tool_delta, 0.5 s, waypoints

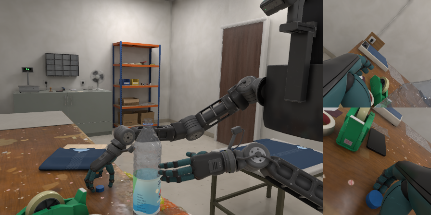R -230 464 903, 1 100 -1, -86 0 -51, 56, tips 15 11 124, 24 82 125, 7 83 125, -10 40 66. L 46 261 675, -79 21 58, 59 0 80, 96, tips 15 26 115, 21 -119 116, 4 -119 118, -13 -120 113. Camera 479, 0 15 99, 100 -2 0

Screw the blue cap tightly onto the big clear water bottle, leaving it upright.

R503506498500500500488t500506500i500493500m499493500r500500500 L506504527t500500499i500500501m500500500
